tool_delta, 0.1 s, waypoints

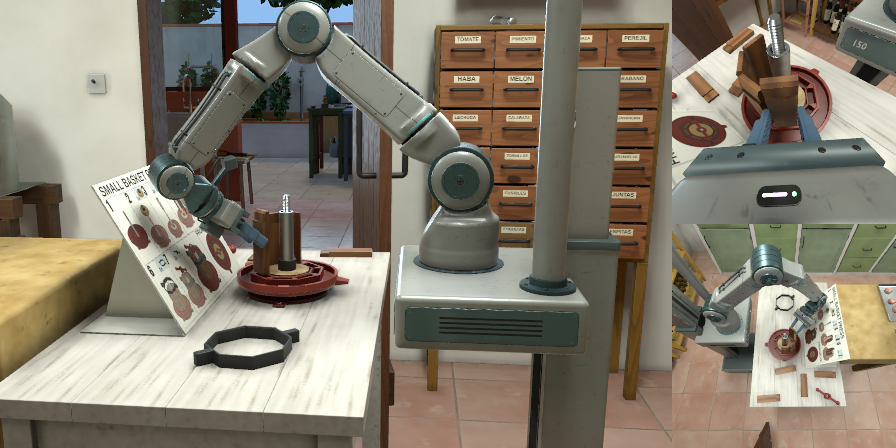R -164 329 1405, 60 63 49, 62 1 -78, 37. Base. Camera 456, 0 21 98, 100 0 0

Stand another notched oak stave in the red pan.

R497501506500500500490 B500500500
